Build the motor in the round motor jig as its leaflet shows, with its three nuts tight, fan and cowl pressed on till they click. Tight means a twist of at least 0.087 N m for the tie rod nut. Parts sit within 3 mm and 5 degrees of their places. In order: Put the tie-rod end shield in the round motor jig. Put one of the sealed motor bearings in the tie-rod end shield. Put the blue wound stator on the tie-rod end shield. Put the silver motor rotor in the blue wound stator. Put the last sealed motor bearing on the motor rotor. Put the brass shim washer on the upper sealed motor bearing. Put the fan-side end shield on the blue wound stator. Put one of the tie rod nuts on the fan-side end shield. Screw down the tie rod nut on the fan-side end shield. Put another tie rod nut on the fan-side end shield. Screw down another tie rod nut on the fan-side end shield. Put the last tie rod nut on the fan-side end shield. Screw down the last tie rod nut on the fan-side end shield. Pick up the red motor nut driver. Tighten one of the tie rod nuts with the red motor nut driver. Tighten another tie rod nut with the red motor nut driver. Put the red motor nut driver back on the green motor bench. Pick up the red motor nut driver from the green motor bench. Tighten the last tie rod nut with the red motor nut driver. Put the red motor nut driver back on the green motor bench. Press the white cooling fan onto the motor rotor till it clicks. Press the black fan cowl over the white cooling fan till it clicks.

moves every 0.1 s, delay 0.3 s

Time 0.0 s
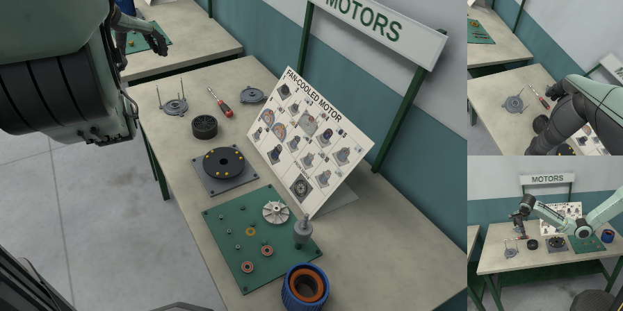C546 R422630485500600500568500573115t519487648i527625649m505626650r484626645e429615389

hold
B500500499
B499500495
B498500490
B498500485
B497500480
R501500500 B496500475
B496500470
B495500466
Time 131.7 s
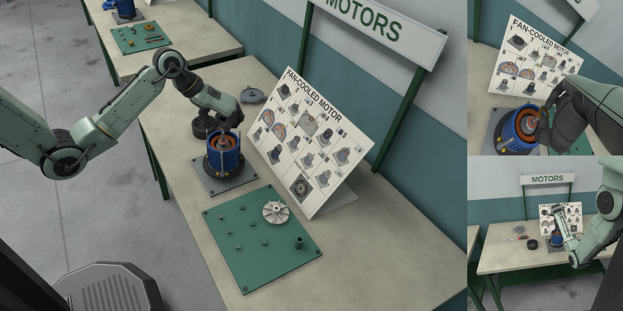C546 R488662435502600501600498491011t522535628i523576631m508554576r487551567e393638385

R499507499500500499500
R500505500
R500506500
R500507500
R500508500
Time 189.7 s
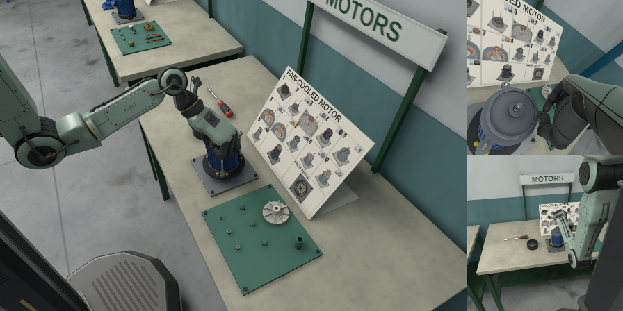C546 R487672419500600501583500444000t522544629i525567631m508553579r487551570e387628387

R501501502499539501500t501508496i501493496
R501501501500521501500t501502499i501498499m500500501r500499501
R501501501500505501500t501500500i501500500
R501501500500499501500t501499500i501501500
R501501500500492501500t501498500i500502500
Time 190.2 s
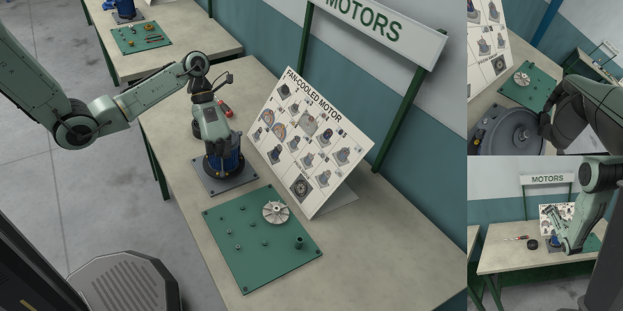C546 R487673420501600500532500405000t521544629i525567631m508554577r487551568e402624398

R501501500500476501500
R501501499500462500500t500498500i499502500
R500500498500458500500i500501500
R499500498500460500500t499498501i500501500
R501500499501463499500t500499500m500499501
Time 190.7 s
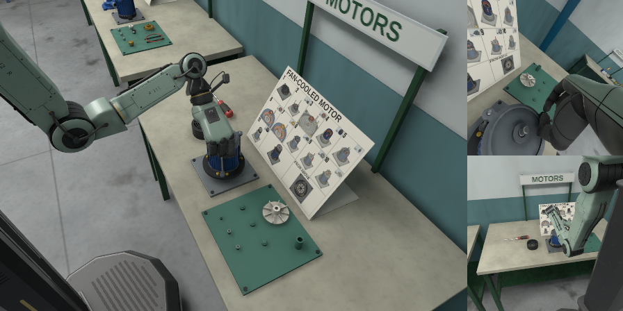C546 R487673420499600500561501421000t522543628i525569631m508554578r487550569e395627393

R502500500501466499500t500501500m500499505r500499505
R501500500501469499500i499501500m500499508r500499507
R500500500501470499500m500499508r500499507
R500500499501471499500r500499505
R501500500501472499500
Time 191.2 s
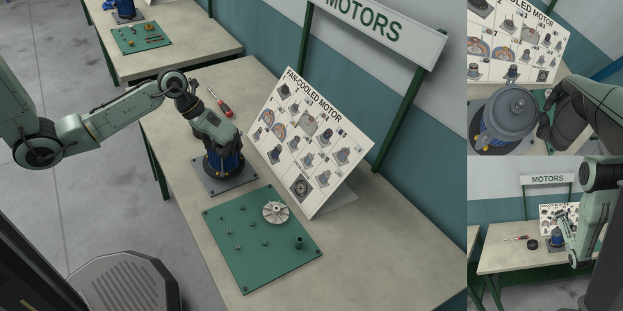C546 R488673420499600500597501477001t522542629i525570631m508553583r487549574e382628384

R502500500501472499500m500500502
R501500500500473500500r500500501
R501500500500473500500
R501500500501472500500
R501500500501471500500
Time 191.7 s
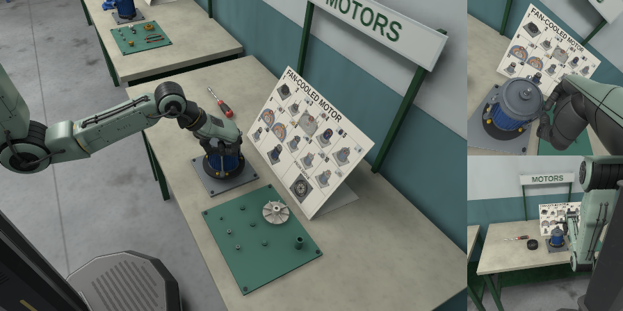C546 R488673420500600499595501531000t522542629i524571631m508552589r487548579e379628382

R501500501500471500500i500499500r500500501
R501500501500479501500t500504500i500496500
Rt500505500i501495500
Rt500499500i501495500
Rt500499500i501494500
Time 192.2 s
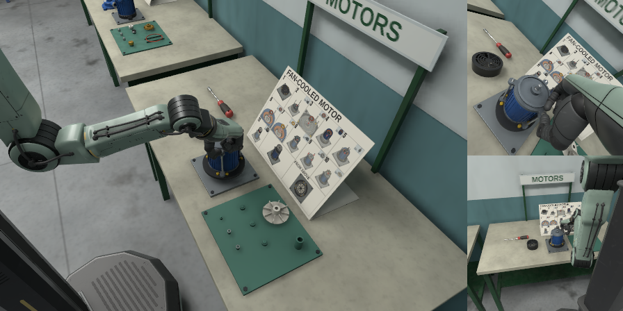C546 R489673420500600500569500573000t522543629i524570631m508552589r487548580e387628383

Rt501503498i501497498r500500499
Ri501497497m500500498r500500497
R499501499t501506498i501496497m500500497
Ri500496498m500500496r500500497
R499501500500501500500i500495498m500500497r500501497
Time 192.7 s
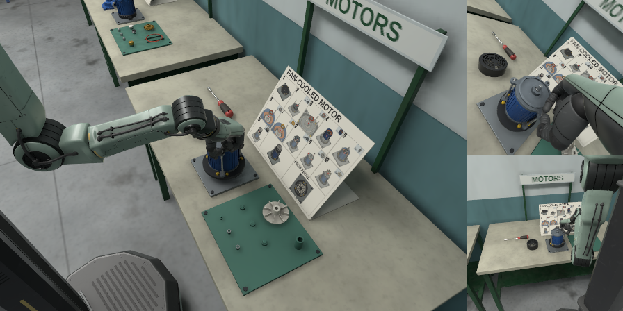C546 R489673420499600500568501574000t522543629i525566631m508552589r487549579e388628383

R499501500500509500500t500506498m500500497
R499501499500520500500i501494497m500500497r500501498
R499501499500527500500
R499501499500529499500t501507497i501492496m500501498r500500498
R499501499500528499500
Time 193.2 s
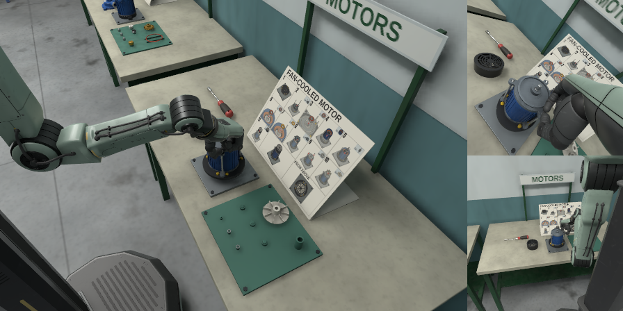C546 R488673420499600500578501563000t522544629i524567631m508552583r487550575e385628383

R499501499499528500500t502508496i502491495m500501498r500500497
R499501499499528500500
R499501500500528500500t501509495i502490494m500500497r500501498
R499501500500529500500
R499501500499530500500t501511495i502489494m500500498r500501498
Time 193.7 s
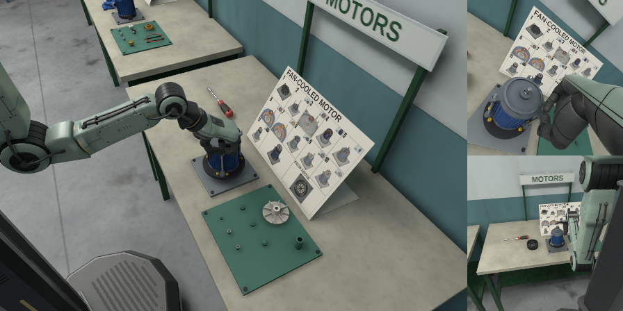C546 R488673419499600500599501514000t522544629i525567631m508553581r487550571e379628382

R499501500499530500500
R499501500500531500500t501512494i502488493m500500498r500501498
R499501501500534500500
R499501501499537501500
R499501501499539501500
